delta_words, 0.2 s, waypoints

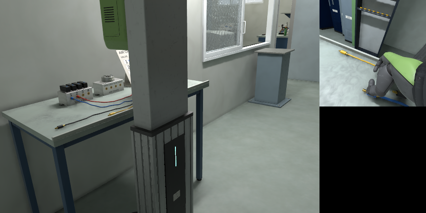R -16 460 1681, 22 94 25, 76 -1 -64, 14, tips 17 26 107, 17 68 108, 6 43 74, -10 40 66. Base. Camera 1343, -1 32 95, 100 4 0

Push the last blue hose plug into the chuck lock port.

R left 3 up 4 away 2 cw 1 open 1t499499501i500501500m500500500r500500500 B500500500
